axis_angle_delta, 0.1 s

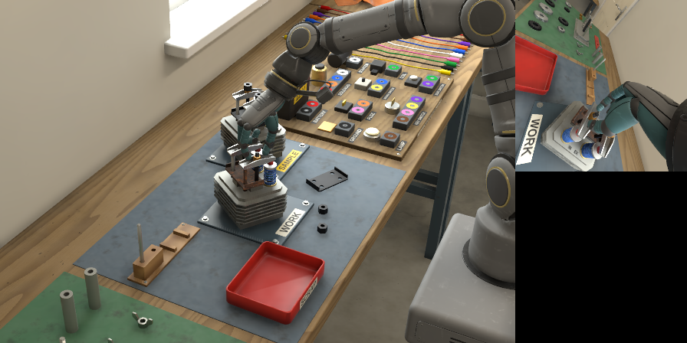R 521 25 151, 0 0 -100, 58 81 0, 12, tips 13 22 104, 13 57 105, 5 36 62. Base. Camera 9 1082 887, 36 -75 -55, -90 -44 2

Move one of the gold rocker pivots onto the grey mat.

position: 0.0 0.0 -0.5; rotation: -0.36 -0.78 0.51 0.2; gripper: 1.2; thumb: 0.0 0.0 0.0; index: 0.0 0.0 0.0; middle: 0.0 0.0 0.0
base: 0.0 0.0 0.0
